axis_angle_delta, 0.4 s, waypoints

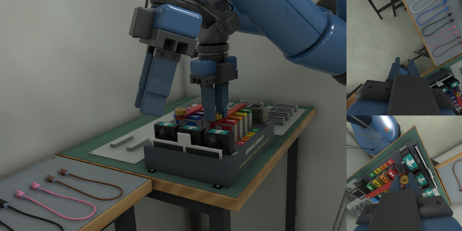R 383 192 129, -1 0 -100, 39 92 0, 24. L 322 503 238, 22 26 -94, 77 -64 -1, 25. Base. Camera 48 850 352, 54 -79 -29, -84 -55 -7

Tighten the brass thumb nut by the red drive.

right position: 0.0 0.2 0.0; rotation: -0.01 -0.01 -1.00 48.7; gripper: 1.6
left position: 0.0 0.1 0.0
base: 0.0 0.0 0.0
